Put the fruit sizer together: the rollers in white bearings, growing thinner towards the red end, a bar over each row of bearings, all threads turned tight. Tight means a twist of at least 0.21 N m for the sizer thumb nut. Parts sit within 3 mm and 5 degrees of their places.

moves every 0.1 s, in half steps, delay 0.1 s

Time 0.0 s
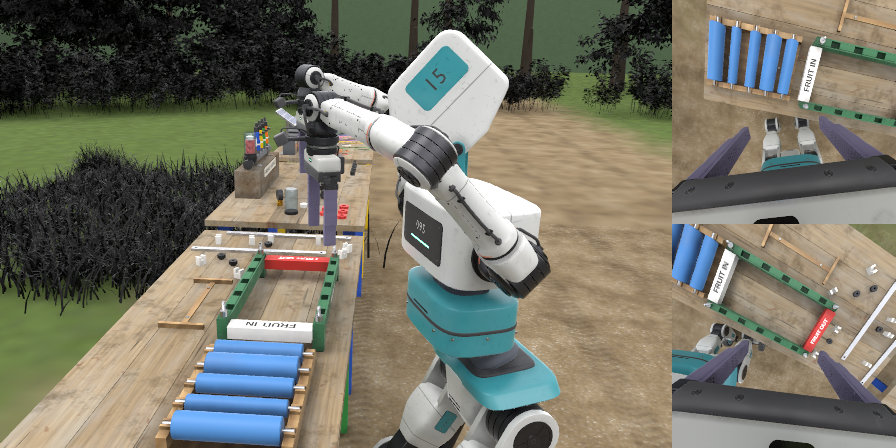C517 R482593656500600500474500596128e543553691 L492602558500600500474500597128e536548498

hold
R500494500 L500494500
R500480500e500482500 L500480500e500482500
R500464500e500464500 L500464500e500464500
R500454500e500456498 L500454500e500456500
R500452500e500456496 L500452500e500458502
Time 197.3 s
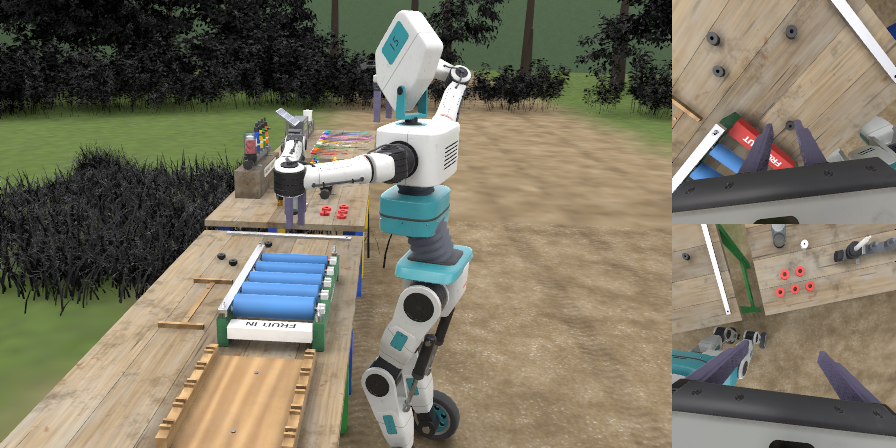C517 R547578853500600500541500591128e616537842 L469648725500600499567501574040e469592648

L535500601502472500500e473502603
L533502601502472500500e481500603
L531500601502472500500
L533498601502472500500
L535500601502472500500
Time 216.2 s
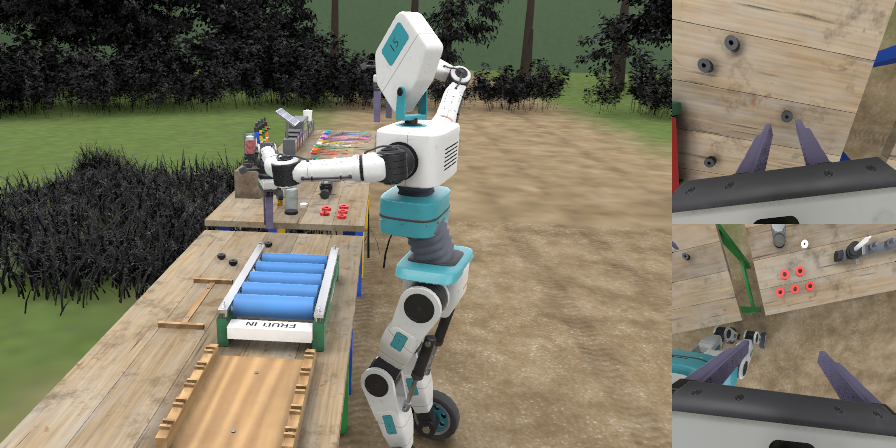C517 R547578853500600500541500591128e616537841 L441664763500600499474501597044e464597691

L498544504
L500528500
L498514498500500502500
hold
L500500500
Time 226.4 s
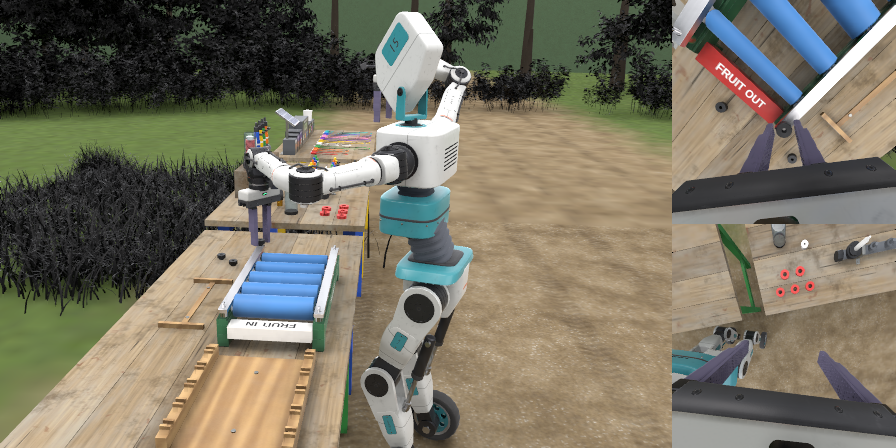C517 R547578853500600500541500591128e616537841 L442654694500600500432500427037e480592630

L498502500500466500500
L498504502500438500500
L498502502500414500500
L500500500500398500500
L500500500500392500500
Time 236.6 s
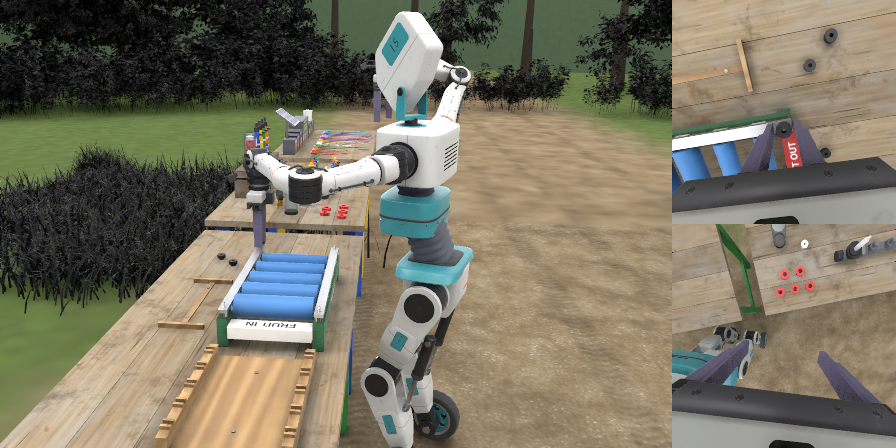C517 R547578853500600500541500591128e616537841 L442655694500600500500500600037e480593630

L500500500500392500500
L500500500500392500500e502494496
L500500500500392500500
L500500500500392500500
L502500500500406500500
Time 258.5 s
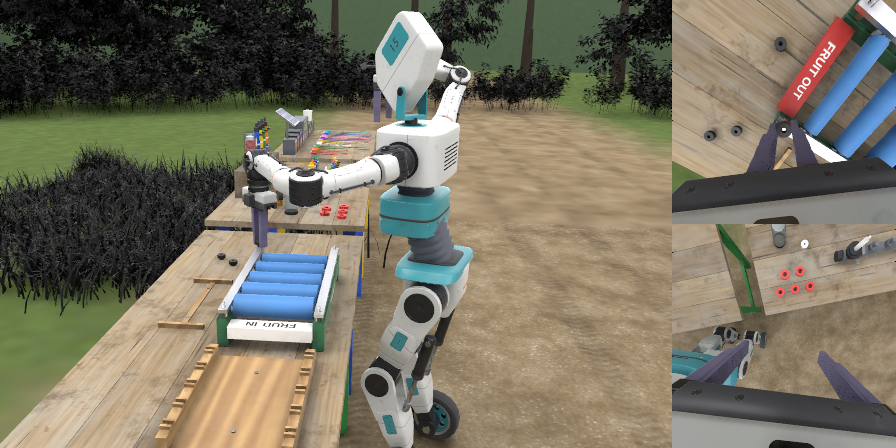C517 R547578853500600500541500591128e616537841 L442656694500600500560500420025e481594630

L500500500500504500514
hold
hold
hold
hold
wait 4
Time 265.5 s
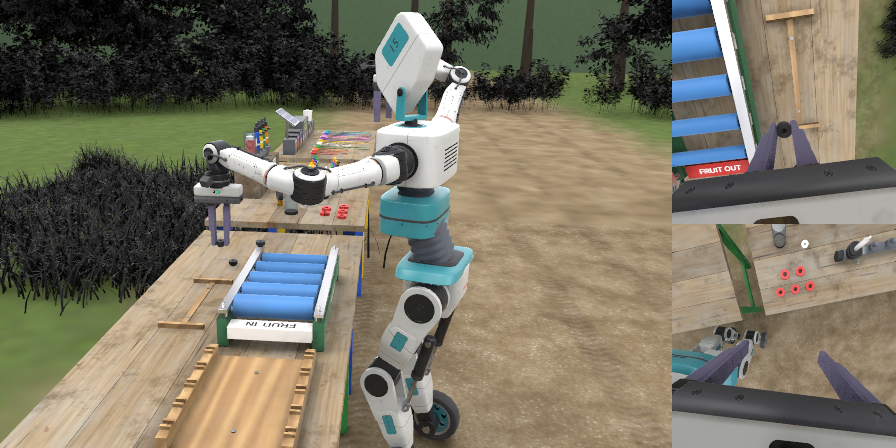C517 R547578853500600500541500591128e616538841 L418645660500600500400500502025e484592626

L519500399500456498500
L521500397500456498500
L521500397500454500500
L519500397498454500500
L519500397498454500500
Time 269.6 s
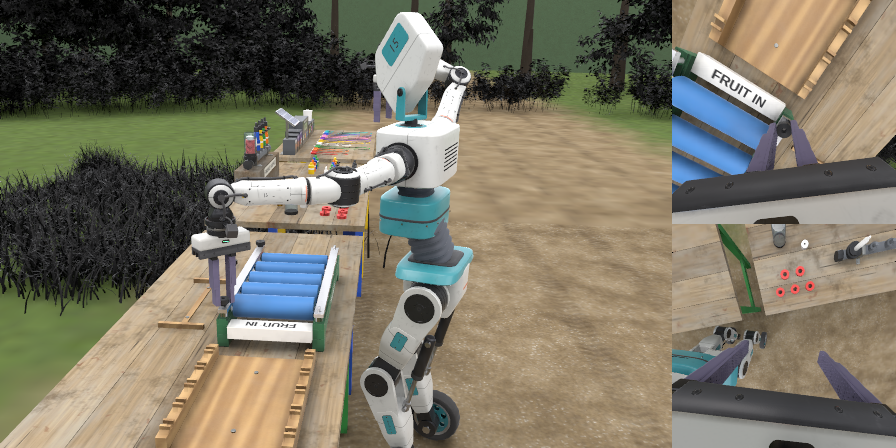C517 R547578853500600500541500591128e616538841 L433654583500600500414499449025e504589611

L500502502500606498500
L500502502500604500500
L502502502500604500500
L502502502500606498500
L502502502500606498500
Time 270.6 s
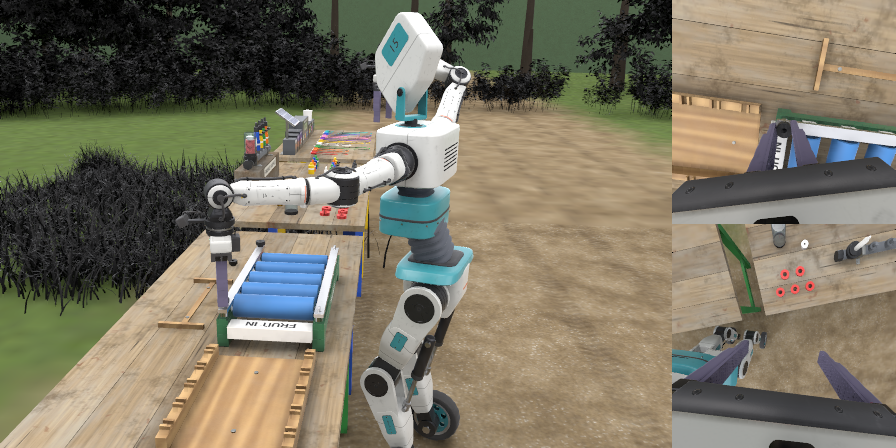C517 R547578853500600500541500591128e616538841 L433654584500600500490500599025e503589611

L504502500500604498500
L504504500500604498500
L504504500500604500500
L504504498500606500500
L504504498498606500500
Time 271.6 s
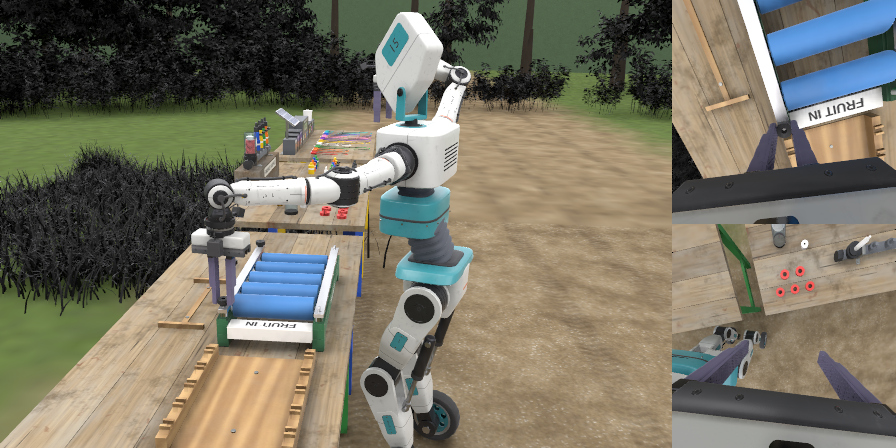C517 R547578853500600500541500591128e616538841 L433654584500600500595500469025e503589611

L500504498500586500500
L500502498500566500500
L500502498500536500500
L500502498500512500500
hold
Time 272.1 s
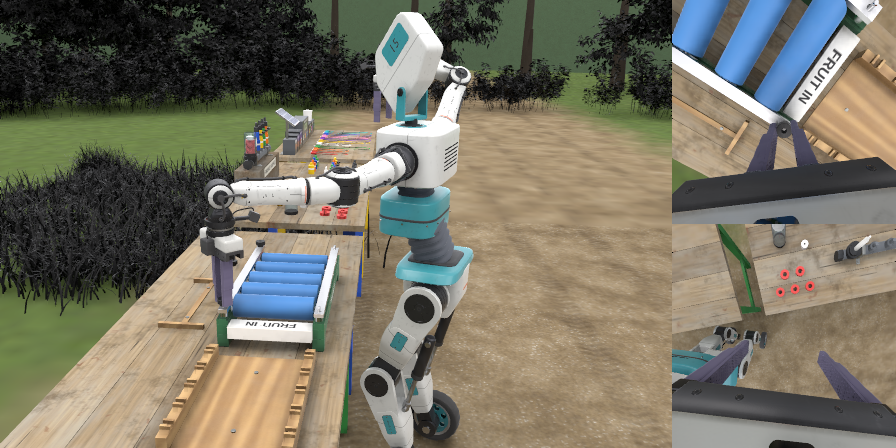C517 R547578853500600500541500591128e616538841 L433654584500600500561500421025e503589611

hold
L500502498500500500512
hold
hold
hold
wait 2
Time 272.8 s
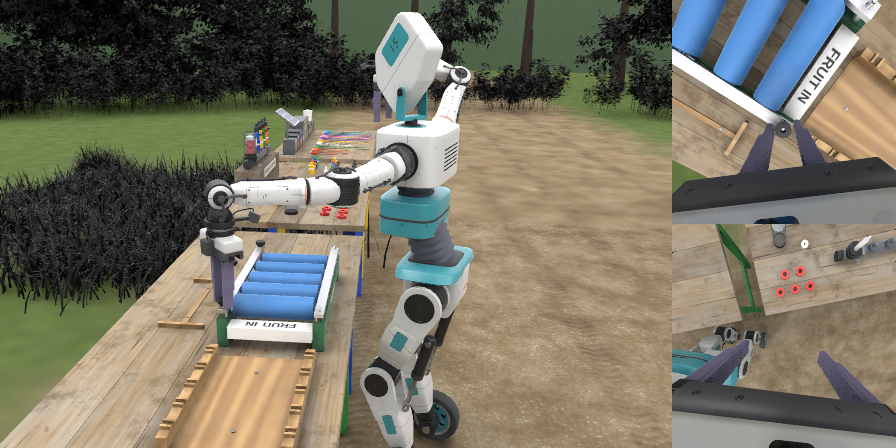C517 R547578853500600500541500591128e616538841 L433655583500600500561500421037e503589611

L498500500500486500500
L498500500500460500500
L498500500500432500500
L500500500500408500500
L500500500500396500500
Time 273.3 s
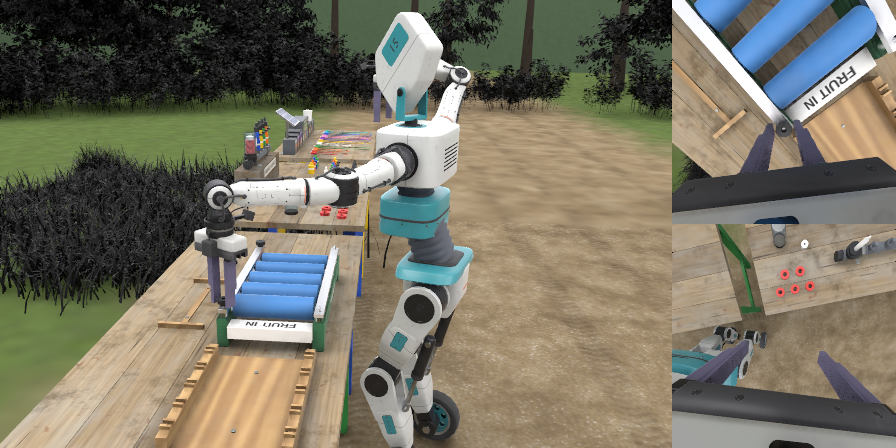C517 R547578853500600500541500591128e616538841 L433655583500600500586500450037e503589611

L500500500500392500500
L500500500500392500500
L500500500500392500500
L500500500500390500500
L500500500500390500500
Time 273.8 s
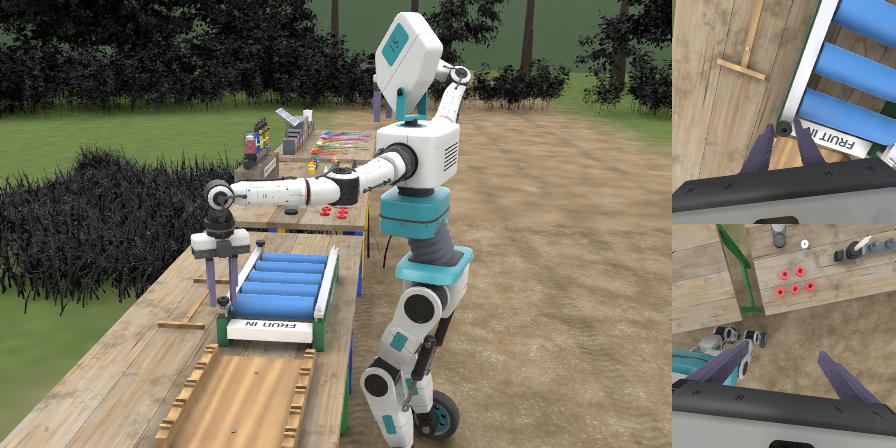C517 R547578853500600500541500591128e616538841 L433655583500600500588500548037e503589611

L500500500500392500500
L500500500500392498500
L500500500500390498500
L500500500500390500500
L500500500500392500500
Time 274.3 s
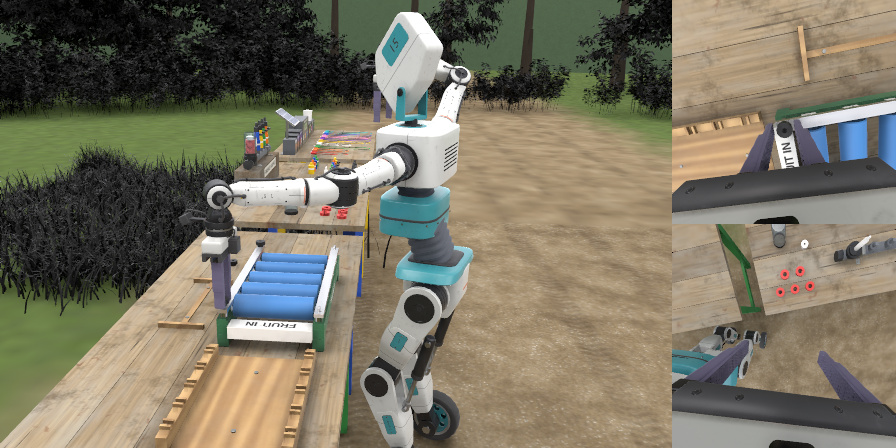C517 R547578853500600500541500591128e616538841 L433655583500600500502500600037e503589611

L500500500500392500500
L500502500500390500500
L500500500500390500500
L500500500500392500500
L500500500500392500500
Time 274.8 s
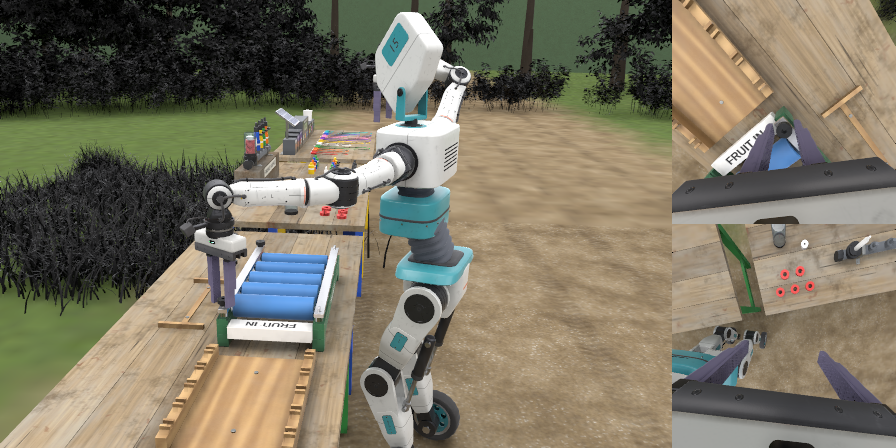C517 R547578853500600500541500591128e616538841 L433655583500600500420500560037e503589611

L500500500500392500500
L500500500500390500500
L500500500500390500500
L500500500500392500500
L500500500500392500500
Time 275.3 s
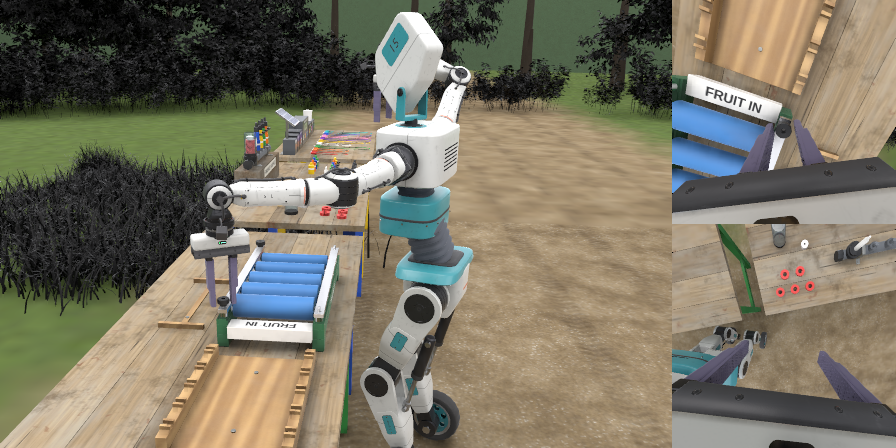C517 R547578853500600500541500591128e616538841 L433655583500600500408500461037e503590611

L500500500500390500500
L500500500500402500500
L500500500500422500500
L500500500500448500500
L500500500500476500500
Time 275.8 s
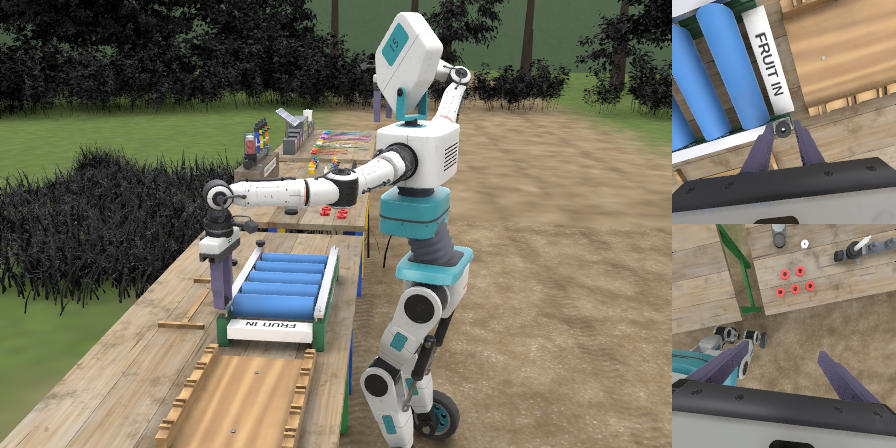C517 R547578853500600500541500591128e616538841 L433655583500600500481500402037e502590611

hold
hold
L500500500500500500463
hold
hold
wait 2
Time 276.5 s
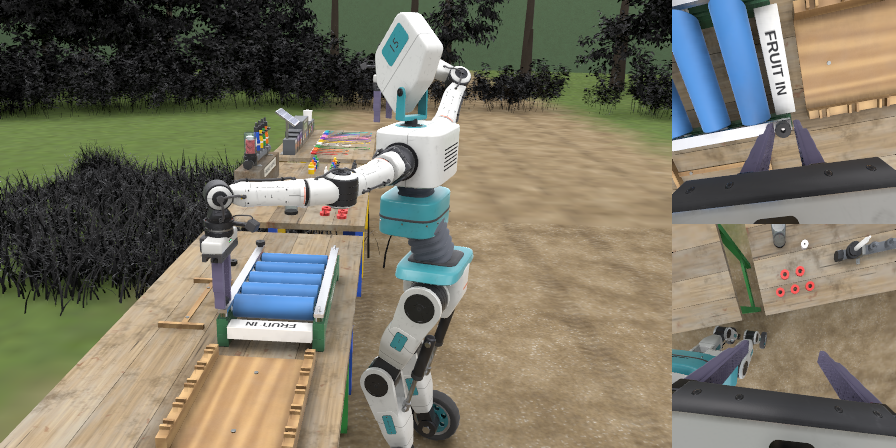C517 R547578853500600500541500591128e616538841 L433655583500600501487501401026e502590611

hold
L500500498498516500500
L500500498498540502500
L500500498500568502500
L500500498498592500500
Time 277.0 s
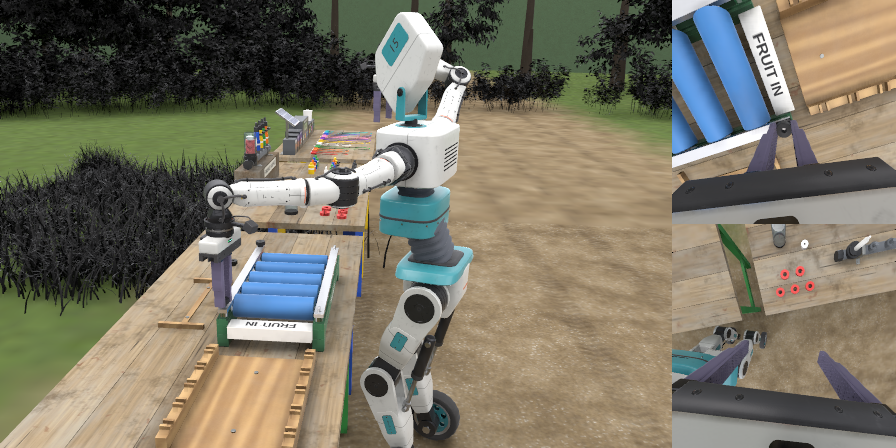C517 R547578853500600500541500591128e616538841 L433655584500600501473501404025e503589611

L500500498498604500500
L500500498500608500500
L500500498500610500500
L500500498500610502500
L500500498500608500500
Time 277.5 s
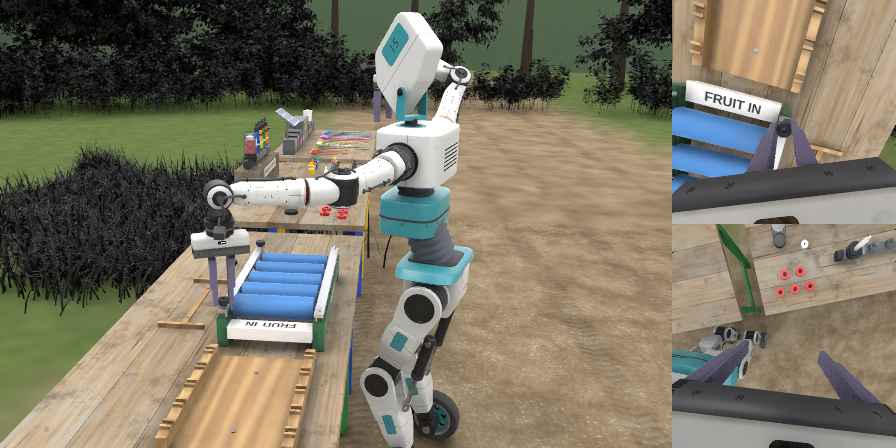C517 R547578853500600500541500591128e616538841 L433655584500600500402500478025e503590611

L500500498500608500500
L498500498500610502500
L500500498500610500500
L500500498500608500500
L500500498500608500500
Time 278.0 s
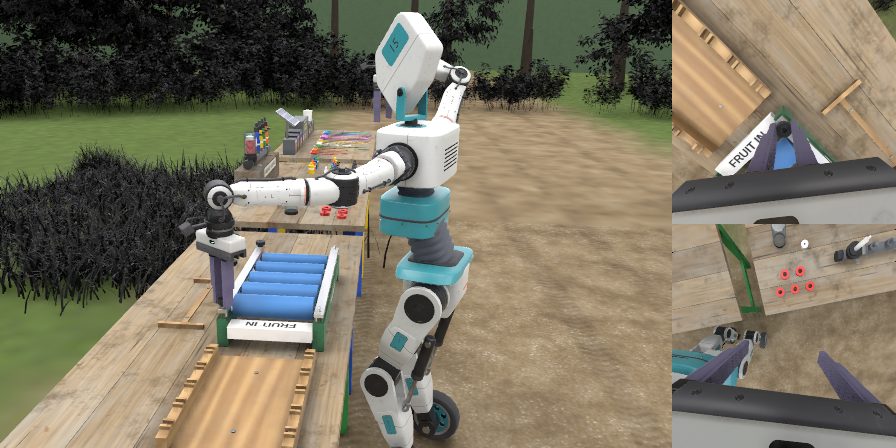C517 R547578853500600500541500591128e616538841 L433655584500600500432500573025e503590611

L500500498500610500500
L498500498500610500500
L498500498500608500500
L500500498500608500500
L500500498500610500500
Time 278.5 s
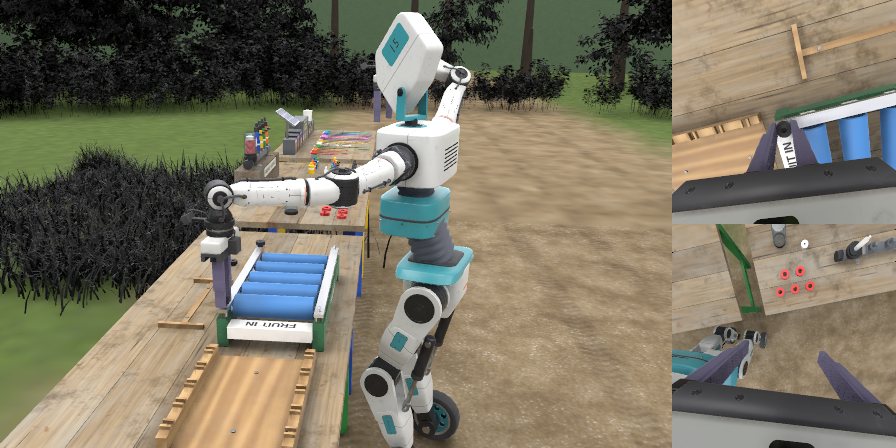C517 R547578853500600500541500591128e616538841 L433655584500600500529500596025e503590611

L500500498500610500500
L498500498500608500500
L498500498500608500500
L500500498500610500500
L500500498500610500500
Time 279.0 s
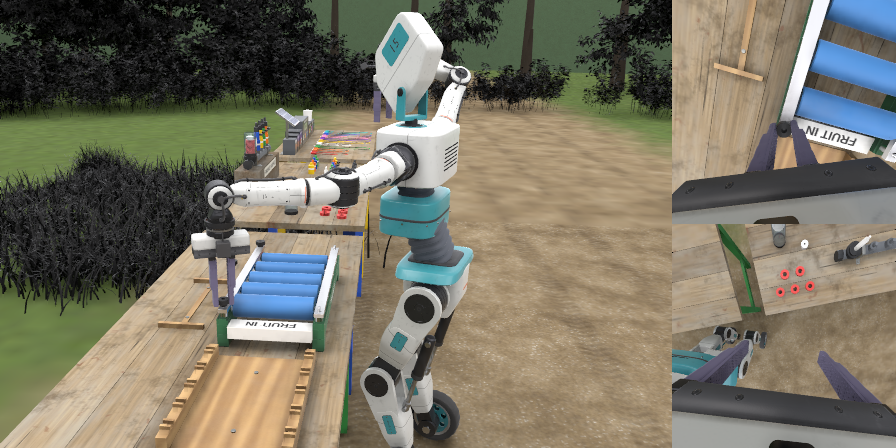C517 R547578853500600500541500591128e616538841 L433655583500600500597500523025e503589611

L500500498500608500500
L500500498500608500500
L500500498500598500500
L500500498500580500500
L500500498500552500500
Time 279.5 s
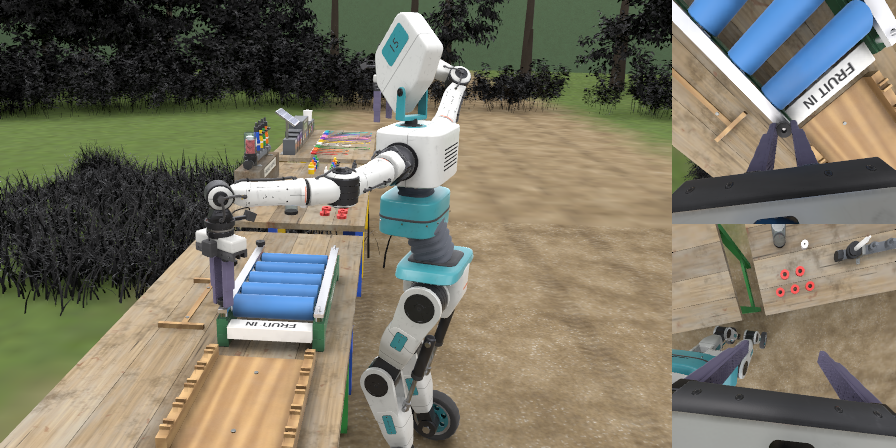C517 R547578853500600500541500591128e616538841 L433655584500600500573500432025e503589611

L500500498500522500500
L500500498500506500500
hold
hold
L500500498500498500512
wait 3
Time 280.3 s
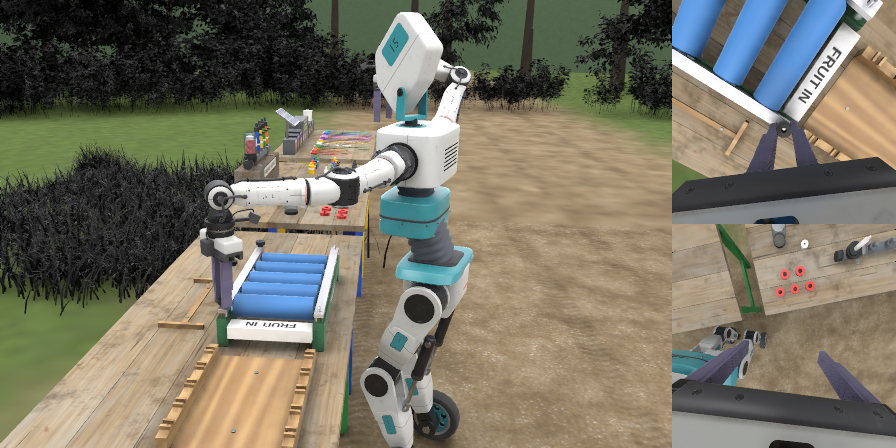C517 R547578853500600500541500591128e616538841 L433655584500600500561500420025e503589611

hold
hold
L500500502500486500500
L500500502500460500500
L500500500500432500500
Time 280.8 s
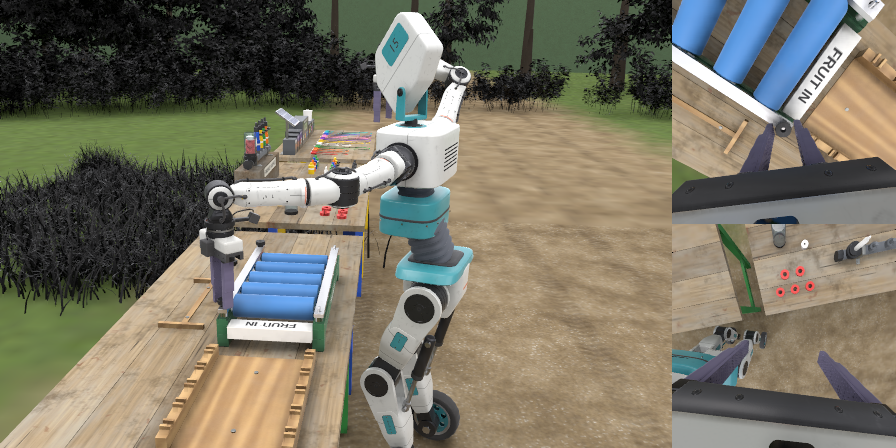C517 R547578853500600500541500591128e616538841 L433655583500600500564500423037e503589611

L500500500500408500500
L500500500500396500500
L500500500500392500500
L500500500500390500500
L500500500500390500500
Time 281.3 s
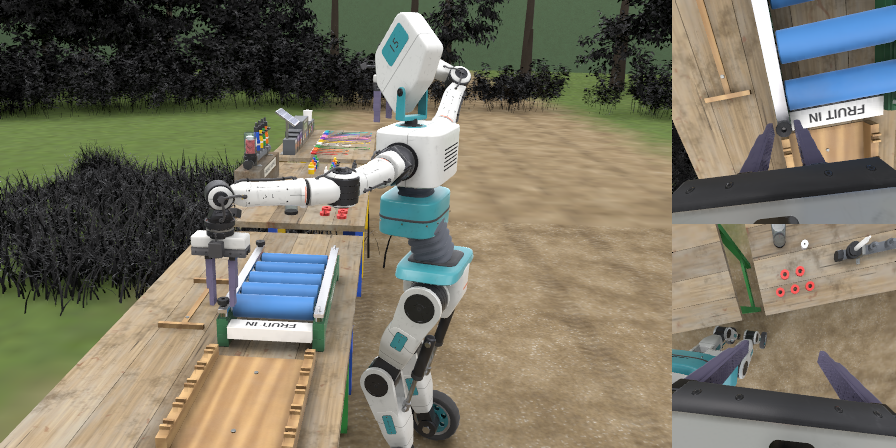C517 R547578853500600500541500591128e616538841 L433655583500600500600500498037e503589611

L500500500502392500500
L500500500502392500500
L500500500500392500500
L500500500500390498500
L500500500500390498500
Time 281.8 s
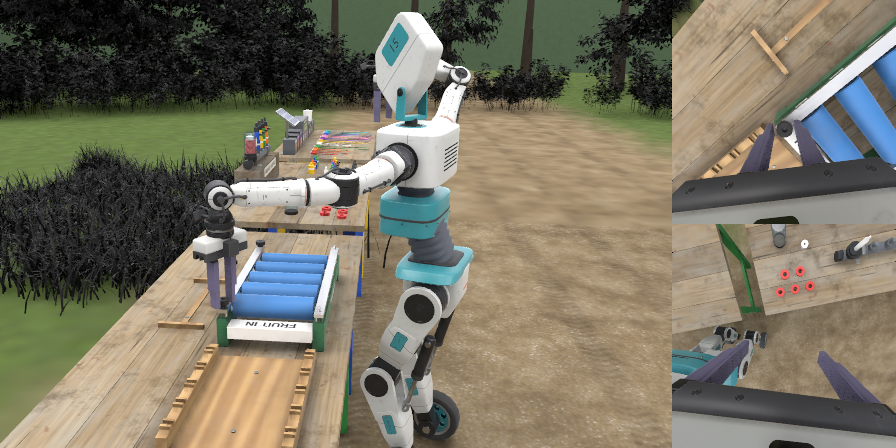C517 R547578853500600500541500591128e616538841 L433655583500600500552500586037e503589611

L500502502500392500500
L500502500500392500500
L500500500500390500500
L500500500500390500500
L500500500500392500500
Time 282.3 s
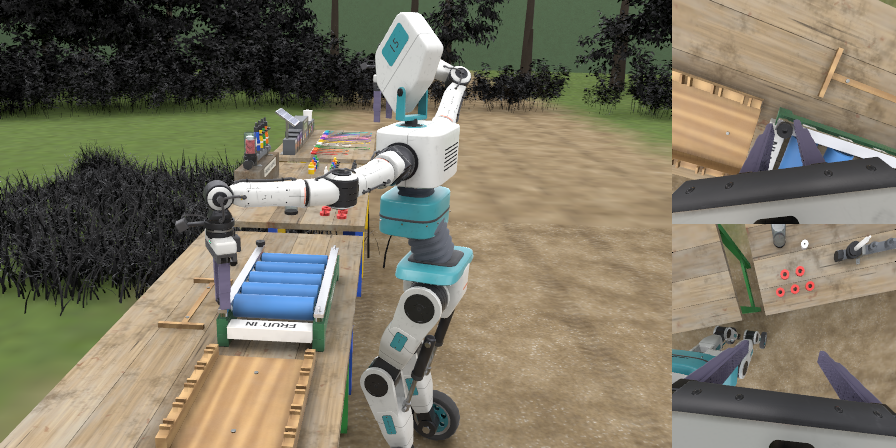C517 R547578853500600500541500591128e616538841 L433655583500600500451500587037e503590611

L500498500500392500500
L500500500500392500500
L500500500500390500500
L500500502500390500500
L500500500500392500500
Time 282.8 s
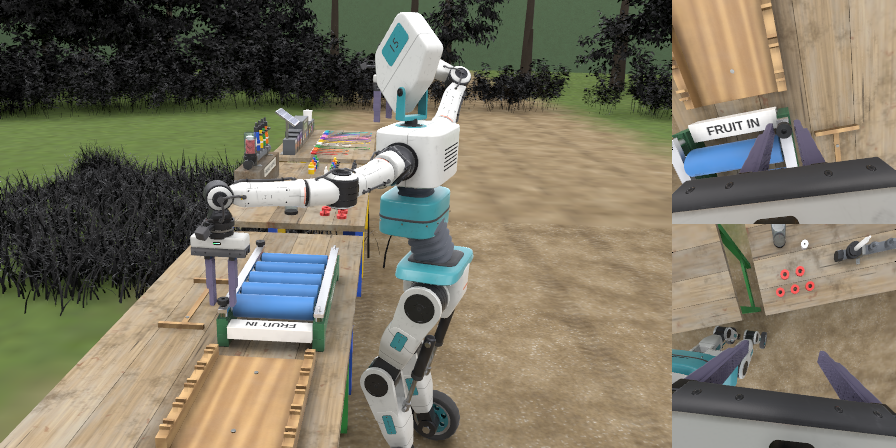C517 R547578853500600500541500591128e616538841 L433655583500600500400500502037e503590611

L500500500500392500500
L500500500500392500500
L500500500500390500500
L500500500500400500500
L500500500500420500500
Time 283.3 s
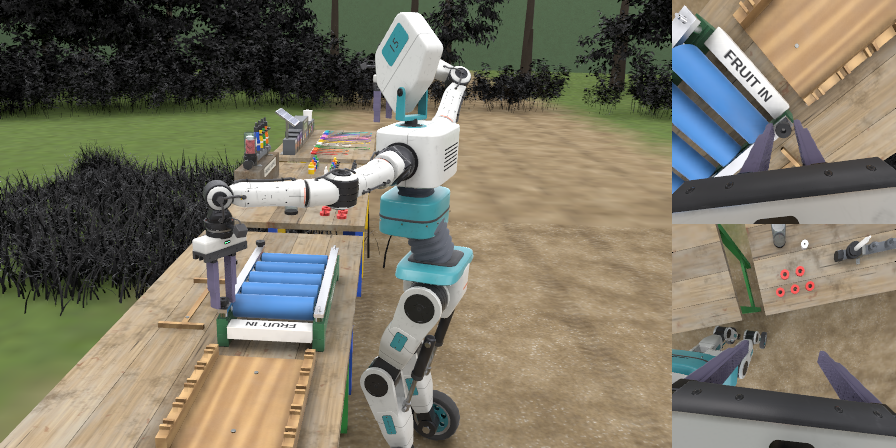C517 R547578853500600500541500591128e616538841 L433655583500600500448500414037e503590611

L500500500500448500500
L500500500500478500500
hold
hold
L500500500500500500463
hold
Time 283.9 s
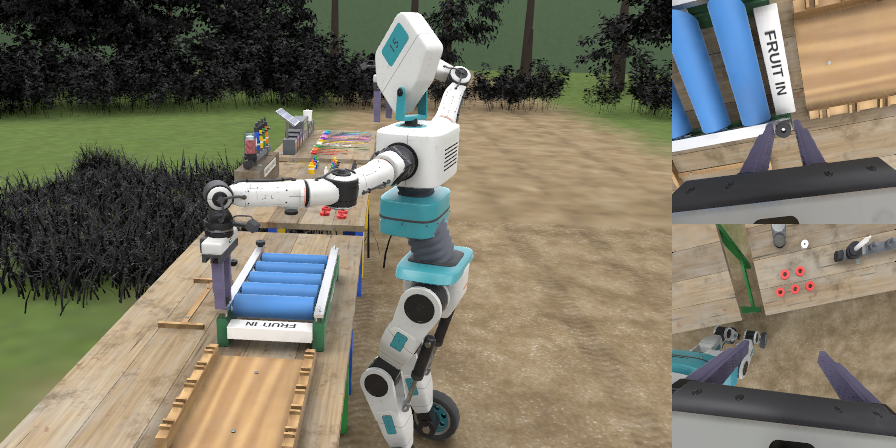C517 R547578853500600500541500591128e616538841 L433655583500600500487500401037e503590611

hold
hold
hold
hold
L498500498498516502500
L498500498498540502500
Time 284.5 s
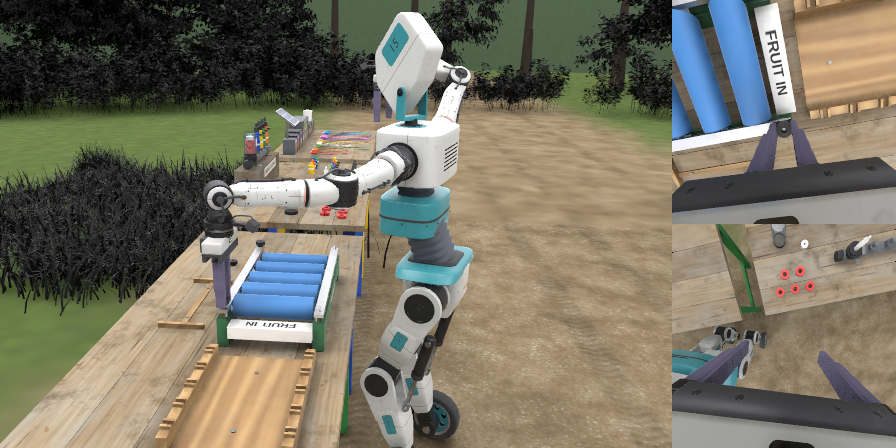C517 R547578853500600500541500591128e616538841 L433655584500600501487501401025e503590611

L500500498500568500500
L500500498500592500500
L500500498500604502500
L500500498500608502500
L500500498500608500500
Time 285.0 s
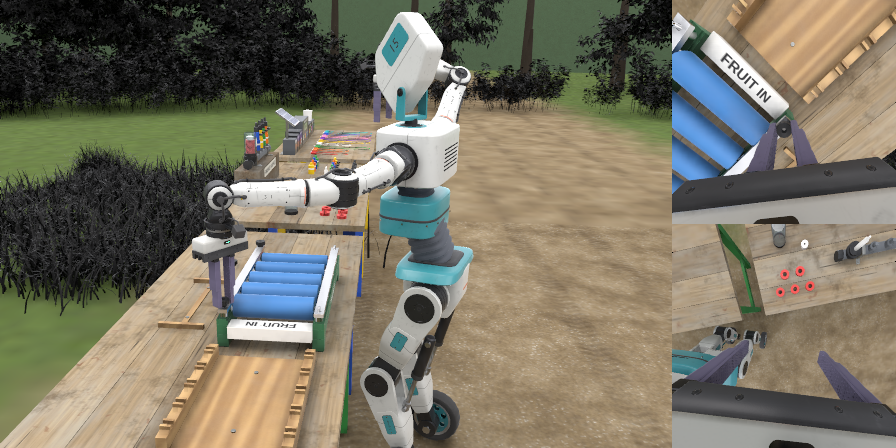C517 R547578853500600500541500591128e616538841 L433655584500600500434500425025e503590611

L498500498500608500500
L498500498500610502500
L500500498500610502500
L500500498500608500500
L500500498500608500500
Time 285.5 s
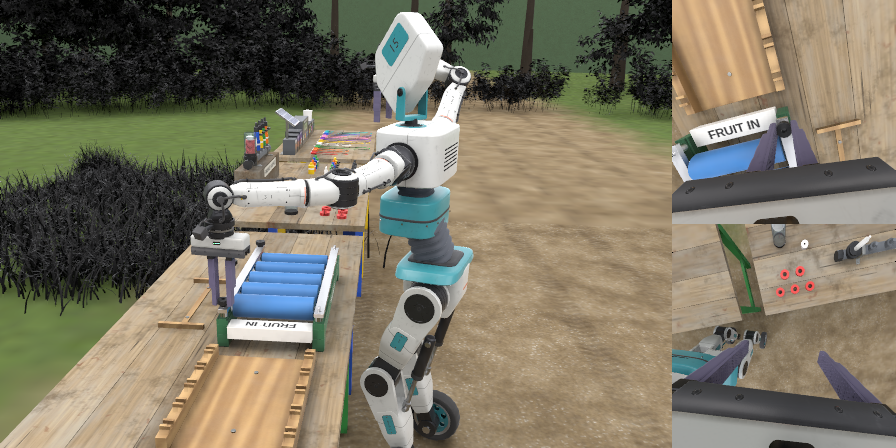C517 R547578853500600500541500591128e616538841 L433655584500600500404500529025e503590611

L498500498500610502500
L500500498500610500500
L500500498500608500500
L500500498500608500500
L500500498500610500500
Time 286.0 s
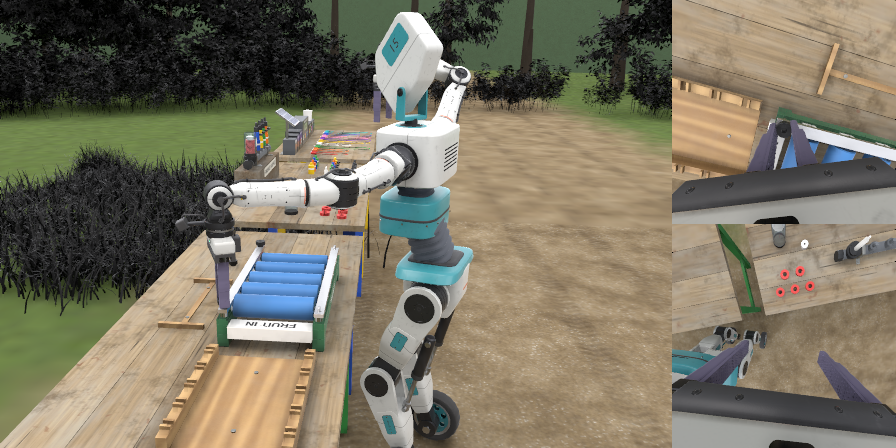C517 R547578853500600500541500591128e616538841 L433655584500600500477500597025e503590611

L500500498500610500500
L500500498500608500500
L500500498500608500500
L500500498500610500500
L500500498500610500500
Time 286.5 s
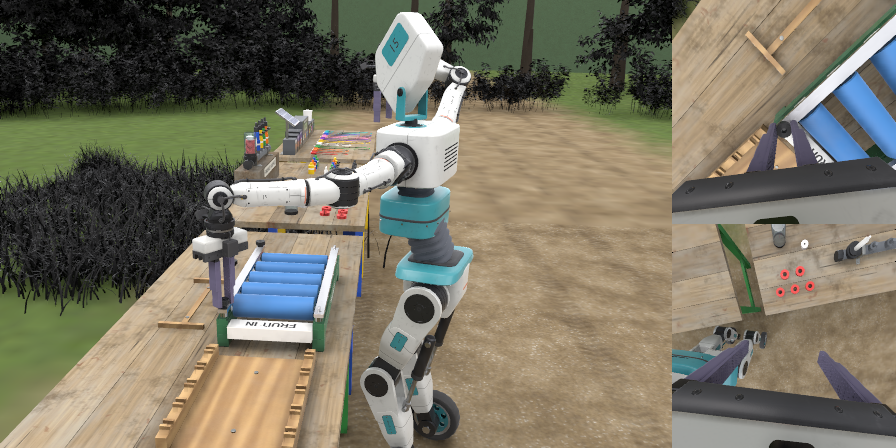C517 R547578853500600500541500591128e616538841 L433655584500600500565500576025e503590611

L500500498500608500500
L500500498500608500500
L500500498500610500500
L500500498500610500500
L500500498500598500500
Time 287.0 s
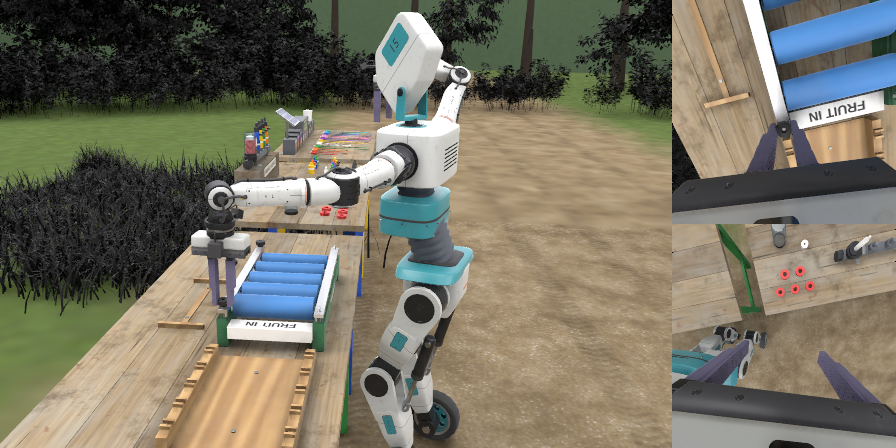C517 R547578853500600500541500591128e616538841 L433655584500600500596500472025e503589611

L500500498500578500500
L500500498500552500500
L500500498500524500500
hold
hold
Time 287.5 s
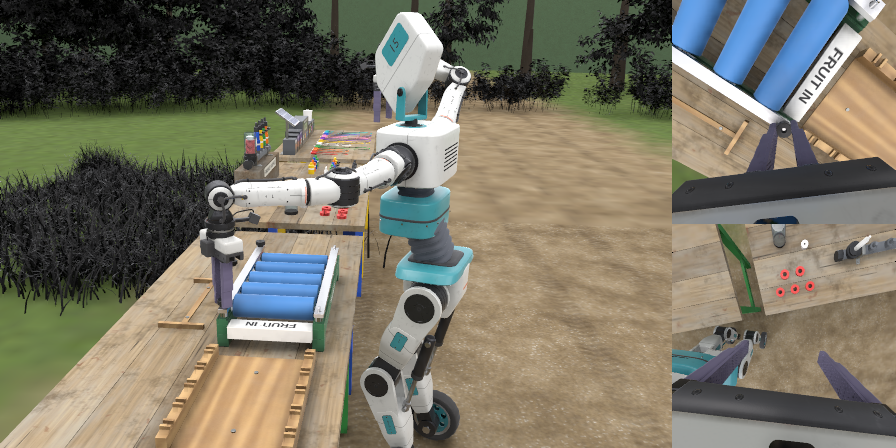C517 R547578853500600500541500591128e616538841 L433655584500600500561500421025e503589611

L500500498500498500512
hold
hold
hold
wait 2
L500500502500496500500
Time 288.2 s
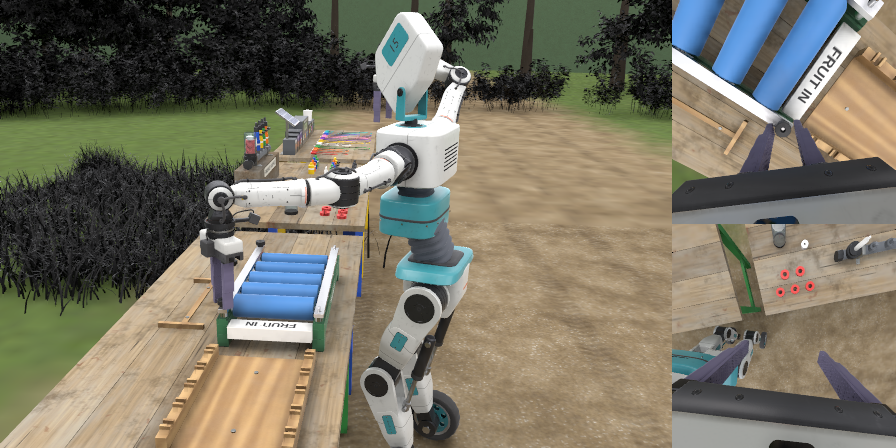C517 R547578853500600500541500591128e616538841 L433655583500600500561500421037e503589611

L500500500500474500500
L500500500500446500500
L498500500500418500500
L500500500500400500500
L500500500500394500500
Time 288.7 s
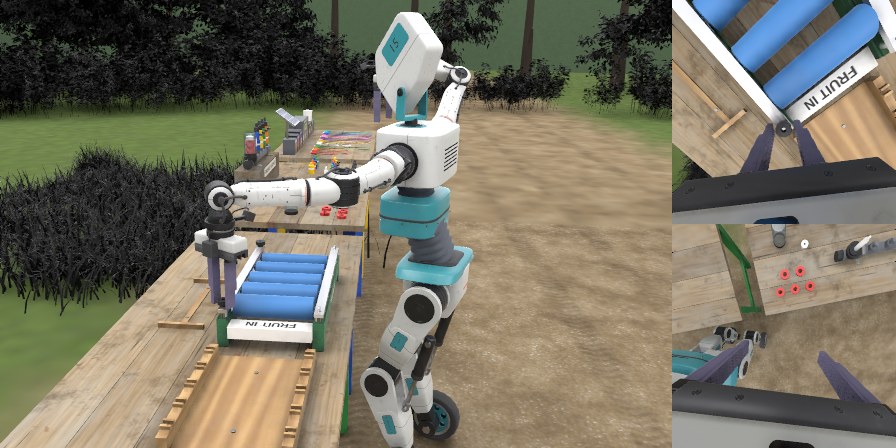C517 R547578853500600500541500591128e616538841 L433655583500600500587500450037e503590611

L500500500500392500500
L500500500502390500500
L502500500500390500500
L500500500500392498500
L500500500500392498500
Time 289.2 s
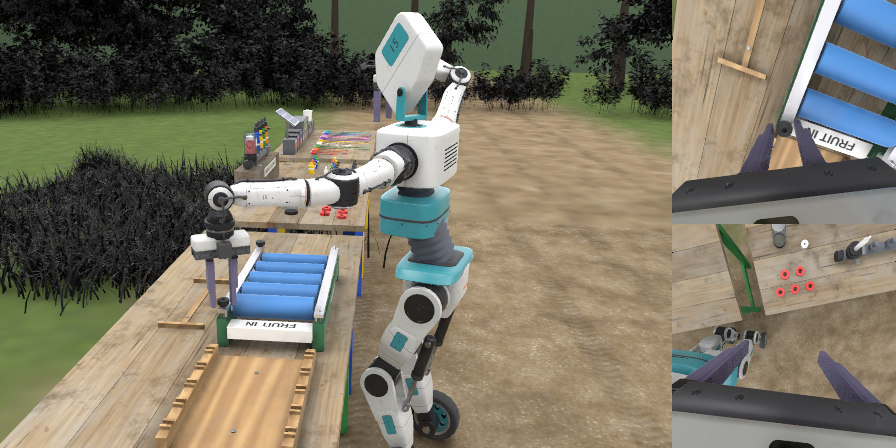C517 R547578853500600500541500591128e616538841 L433655583500600500587500549037e503589611

L500502502500390500500
L502500500500390500500
L500500500500392500500
L498500500500392500500
L500500500500392500500
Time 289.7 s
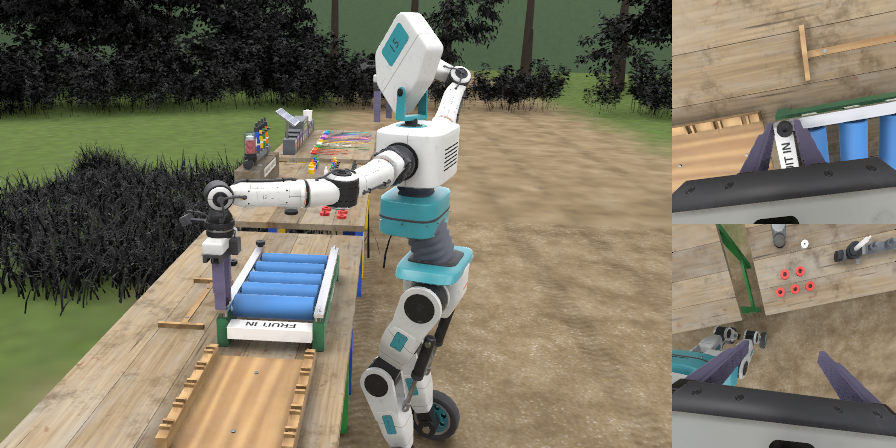C517 R547578853500600500541500591128e616538841 L433655583500600500511500599037e503590611

L502500500500390500500
L500500500500390500500
L498500500500392500500
L500500500500392500500
L500500500500392500500
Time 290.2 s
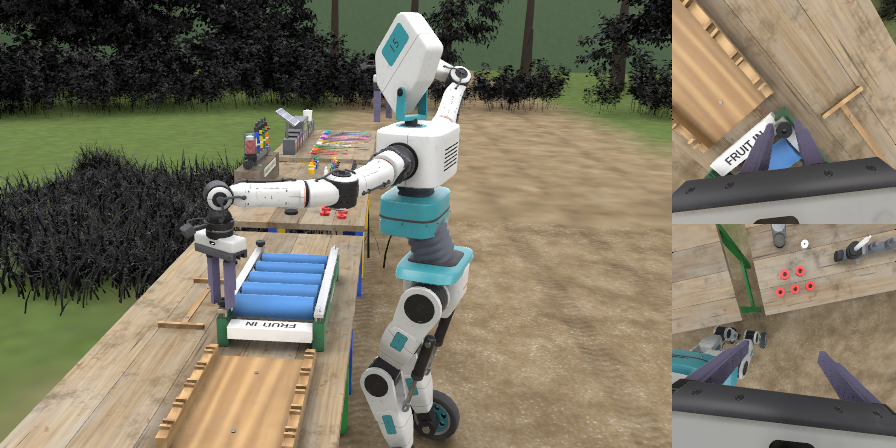C517 R547578853500600500541500591128e616538841 L433655583500600500420500560037e502591611

L500500500500390500500
L500500502500390500500
L500500500500392500500
L500500500500392502500
L500500500500390502500
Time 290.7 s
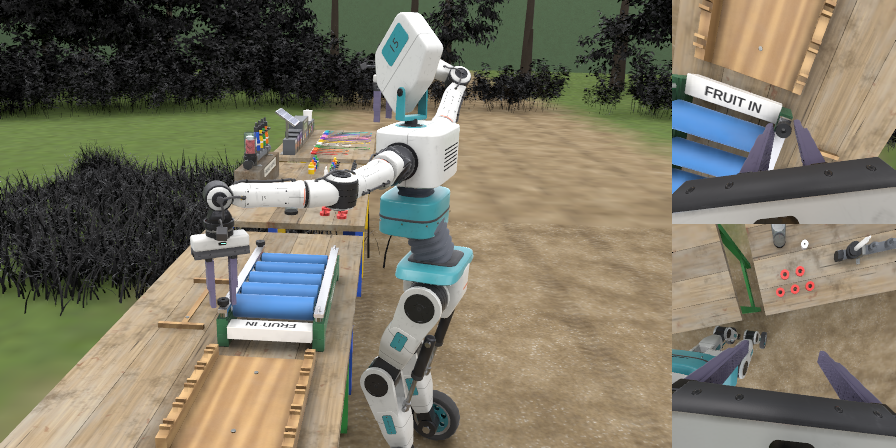C517 R547578853500600500541500591128e616538841 L433655583500600500408500461037e502591611

L500500500500394500500
L500500500500412500500
L500500500500432500500
L500500498500462500500
hold
